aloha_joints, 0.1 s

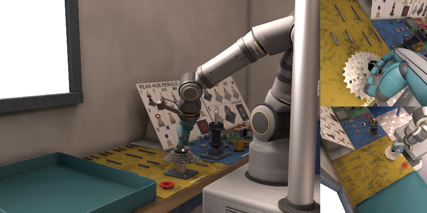R joints -157 30 -125 144 -4 48 102, 308 100 887, 9 23 -97, 42 -89 -17, 2, tips 14 28 91, 16 46 92, 5 38 53. Torso joints 467. Camera -255 859 1147, 64 -76 -13, -77 -64 -1
[-2.745, 0.528, -2.176, 2.508, -0.077, 0.839, 1.774, 0.02, 0.014, 0.028, 0.091, 0.016, 0.046, 0.092, 0.005, 0.038, 0.053, 0.467]

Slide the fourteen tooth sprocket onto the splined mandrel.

[-2.724, 0.507, -2.121, 2.513, -0.126, 0.827, 1.849, 0.00, 0.015, 0.034, 0.088, 0.017, 0.041, 0.089, 0.005, 0.038, 0.053, 0.467]
